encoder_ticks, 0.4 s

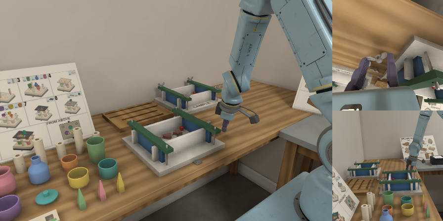R joints 5 31 -9 132 19 5 -64, 468 -95 854, 21 -9 -97, -50 85 -19, 41. Torso joints 498. Camera -42 525 1251, 75 -53 -39, -58 -82 -1
2103,2401,1950,3546,2264,2109,1317,41,498

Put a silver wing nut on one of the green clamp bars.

1889,2415,1783,3497,1942,2325,1397,31,498
